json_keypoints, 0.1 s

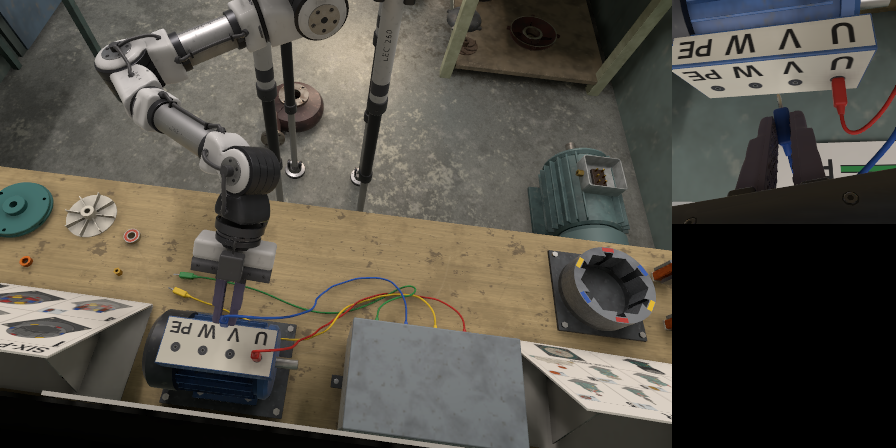R 817 -53 231, 72 -10 -68, -1 99 -16, 12. Camera 966 106 854, -46 -2 -89, -12 99 4
{"arm": {"points": [730.6, -40.5, 312.9, 817.6, -68.7, 233.6, 817.4, -37.3, 228.6]}}

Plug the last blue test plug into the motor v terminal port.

{"arm": {"points": [751.8, -41.5, 306.7, 839.9, -57.1, 226.0, 840.4, -37.1, 225.2]}}
